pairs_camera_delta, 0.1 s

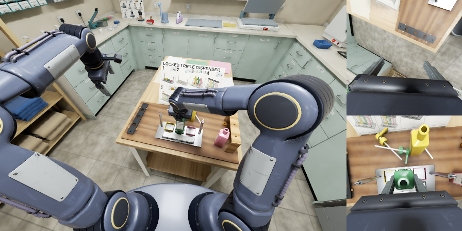R 43 14 680, 8 35 93, 97 17 -15, 48. L -295 -153 578, -7 33 94, 2 94 -33, 110. Base. Camera 673, 0 -64 -77

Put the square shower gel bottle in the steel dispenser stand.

R: position x=-1 y=+8 z=+9 rotation rx=+0.1 ry=+0.0 rz=+0.1 grip=-10 | L: position x=+0 y=+0 z=+0 | base forward=+0 left=+0 turn_left=+0.0
